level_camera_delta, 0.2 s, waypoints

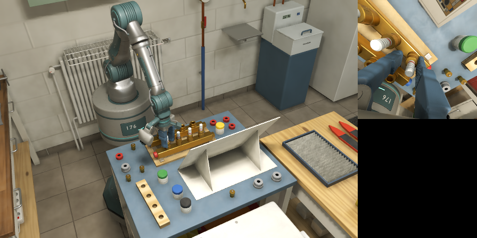R -114 1023 1091, -1 100 0, -58 0 -82, 35. Base. Camera 1973, -3 63 78, 100 5 0

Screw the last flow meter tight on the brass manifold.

R499490498499500500500 B501499500
